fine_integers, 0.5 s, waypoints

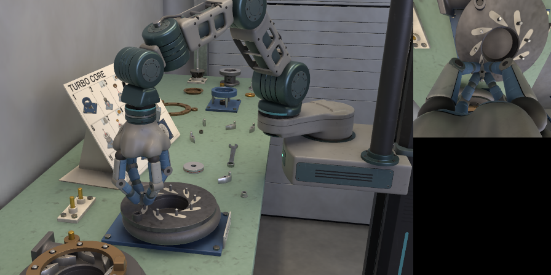R 443 473 106, 0 0 -100, -72 69 0, 14, tips 0 -16 157, 16 0 157, 0 17 157, -17 0 157. Base. Camera 160 1299 555, 17 -92 -35, -98 -19 1
44346,47319,10555,-12264,28891,1,1437,0,-1624,15653,1645,0,15680,0,1713,15689,-1701,0,15694,0,0,0

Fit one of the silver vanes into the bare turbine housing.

44541,47012,9383,-12391,28838,-2,0,0,-824,15253,245,100,14980,0,324,14964,-201,100,14894,3,0,0
